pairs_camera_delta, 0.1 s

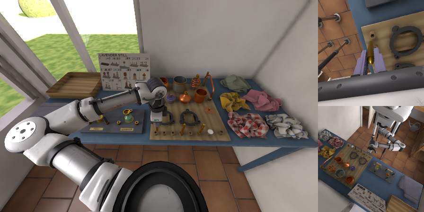R -10 88 553, 0 68 73, 2 -73 68, 15. Base. Camera 608, 0 -68 -74

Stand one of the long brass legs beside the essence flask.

position x=-56 y=-4 z=-9 rotation rx=-0.2 ry=-0.1 rz=+0.0 grip=-15 | base forward=+0 left=+0 turn_left=+0.0
